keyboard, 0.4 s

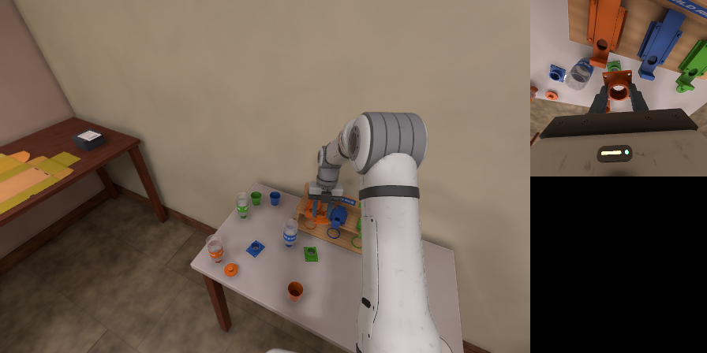R 202 664 574, -2 98 -18, 100 0 -10, 38. Base. Camera 856, 0 65 76, 100 0 0

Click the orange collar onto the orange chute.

> a3 f5 w65 e15 x37
